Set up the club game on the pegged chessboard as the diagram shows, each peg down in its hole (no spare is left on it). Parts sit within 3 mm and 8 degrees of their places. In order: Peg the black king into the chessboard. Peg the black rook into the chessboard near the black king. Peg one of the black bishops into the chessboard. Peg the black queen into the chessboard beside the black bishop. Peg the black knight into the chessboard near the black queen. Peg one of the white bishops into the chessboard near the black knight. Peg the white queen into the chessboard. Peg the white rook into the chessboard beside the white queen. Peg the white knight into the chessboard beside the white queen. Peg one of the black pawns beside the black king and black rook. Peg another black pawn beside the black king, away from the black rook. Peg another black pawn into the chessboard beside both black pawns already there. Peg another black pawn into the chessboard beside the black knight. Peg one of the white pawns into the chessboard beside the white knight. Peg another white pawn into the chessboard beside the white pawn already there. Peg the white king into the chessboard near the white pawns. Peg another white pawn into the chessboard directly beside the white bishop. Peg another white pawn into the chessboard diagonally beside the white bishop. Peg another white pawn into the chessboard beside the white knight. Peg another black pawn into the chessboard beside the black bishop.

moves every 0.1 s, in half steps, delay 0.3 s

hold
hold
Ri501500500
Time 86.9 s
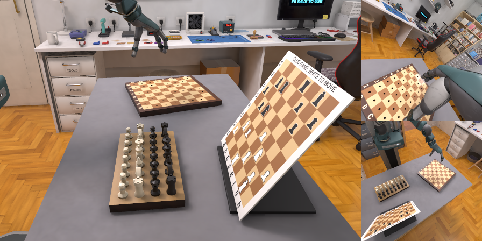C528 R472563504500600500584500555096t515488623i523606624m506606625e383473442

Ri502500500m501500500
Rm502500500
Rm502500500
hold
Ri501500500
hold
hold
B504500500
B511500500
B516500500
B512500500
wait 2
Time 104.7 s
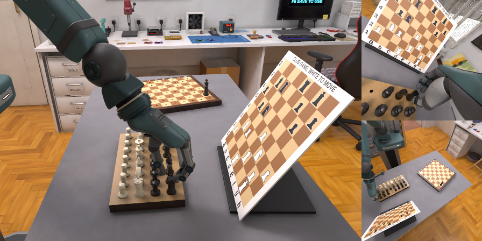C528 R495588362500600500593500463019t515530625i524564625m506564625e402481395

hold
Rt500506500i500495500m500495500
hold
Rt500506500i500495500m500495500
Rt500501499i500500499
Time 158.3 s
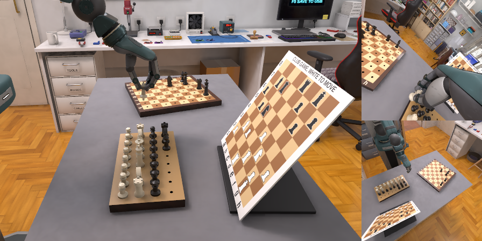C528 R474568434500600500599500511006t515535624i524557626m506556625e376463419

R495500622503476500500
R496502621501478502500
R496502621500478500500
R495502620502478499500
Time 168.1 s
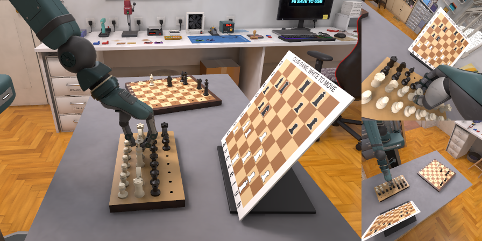C528 R475589394500600500598500480011t515534624i524560625m507559625e390470408

hold
Rt500506498i500497499m500499499
Rt500504499m500498499
hold
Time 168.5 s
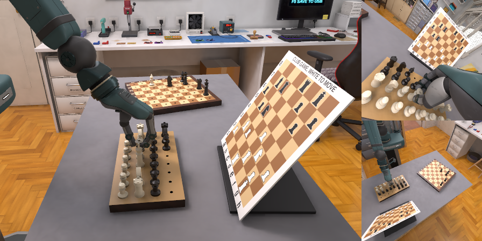C528 R475589394500600500598500480009t515534625i524559625m507556626e390470408

hold
R500488500
R500476500
R498460501
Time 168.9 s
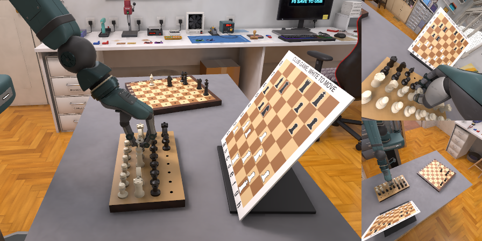C528 R475589394500600500598500480007t515536624i524558625m506556625e390470408

R500446503
R501430519500496500500
R499426540500492500500
R497442571500484500500
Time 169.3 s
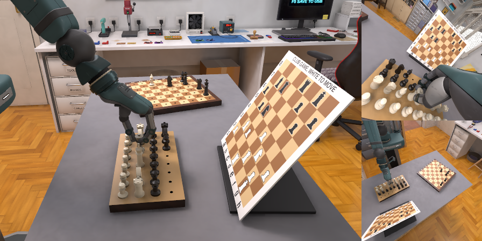C528 R475585394500600500598500480006t515536624i524558625m506556625e387468408

R497466598501478502500
R498484613501476502500
R498492617500474500500
R497496618500474500500
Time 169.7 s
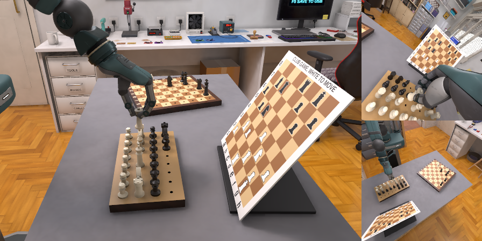C528 R475571402501600500599499486006t515536624i524558625m506556625e377464412

R496500621501474502500
R496502621503474500500
R496502621502474499500
R496500621502476499500
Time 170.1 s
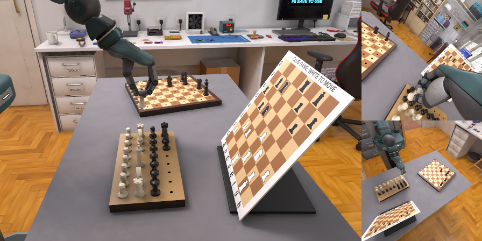C528 R474568425500600499600500505006t515536624i524558625m506556625e375463417

R495500622501476502500
R495504620501476502500
R495504620502476499500
R493510621502478499500
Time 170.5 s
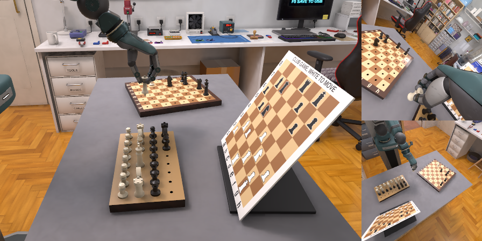C528 R474568449500600500597500523006t515536624i524558625m506556625e377464423

R495518620502478499500
R496534611500480500500
R494548598500484500500
R496558570502490499500
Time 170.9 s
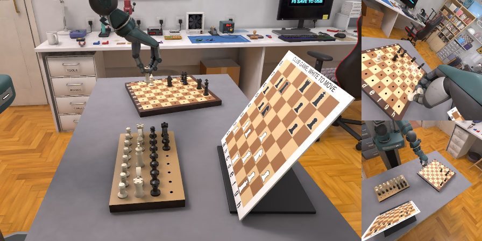C528 R473569473500600500592500539006t515536624i524558625m506556625e381466430

R498560538502494499500
R496550515
R496534505
R498518501
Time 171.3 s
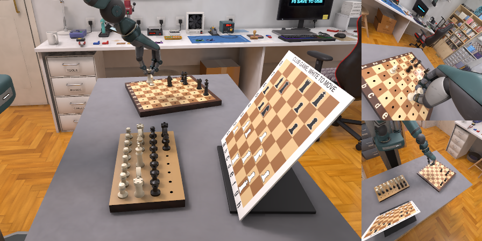C528 R473576492499600499587501550006t515536624i524558625m506556625e388472440

hold
hold
hold
R500500497
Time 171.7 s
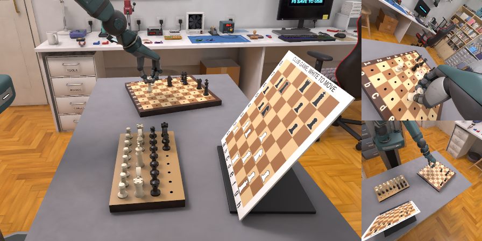C528 R472585495500600500586500551006t515536624i524558625m506556625e392476443

R501502494
R500506497
R500510500
R500510500
R499510498
